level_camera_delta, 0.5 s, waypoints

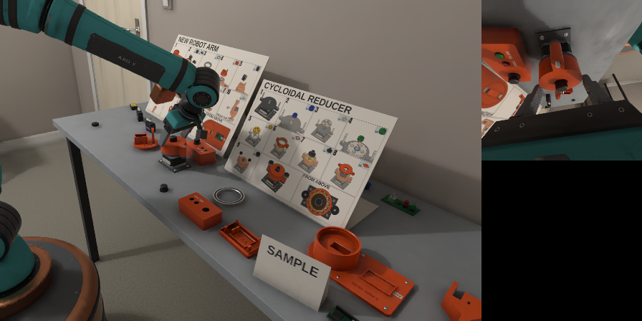R -183 417 950, -44 82 37, -64 0 -77, 77. Camera 508, 2 45 89, 100 -5 0

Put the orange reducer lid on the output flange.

R500501500500500500515
